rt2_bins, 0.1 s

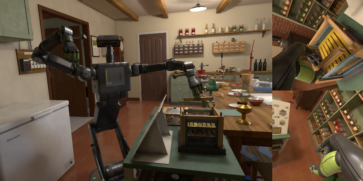R 375 -358 487, 0 0 -100, 100 0 0, 22, tips 15 21 124, 15 72 125, 6 43 74, -10 40 66, -21 39 60. L 656 299 259, 24 26 -94, -72 69 0, 11, tips 15 -33 124, 24 -58 125, 6 -59 125, -10 -42 58, -22 -41 52. Base. Camera 1416 -597 514, -85 50 -17, 52 85 -4

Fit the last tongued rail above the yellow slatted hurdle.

0 128 128 128 128 128 128 198 128 128 128 128 128 128 128 128 128 128 128 128 128 128 128 128 128 124 128 128 129 255 128 128 128 128 128 128 128 128 128 128 128 128 128 128 128 128 128 128
